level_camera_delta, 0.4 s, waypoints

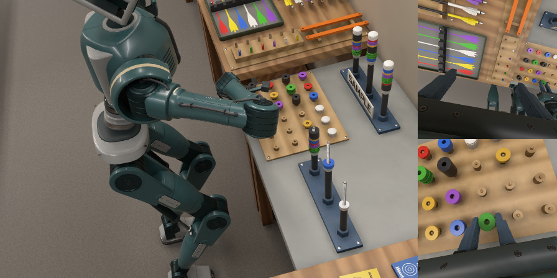R -12 1232 1244, 46 88 11, 21 2 -98, 29. L 27 873 1670, 0 100 0, 21 0 -98, 110. Base. Camera 2049, -11 72 69, 99 16 0

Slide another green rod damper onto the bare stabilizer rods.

R505463489500500500497 L500500500
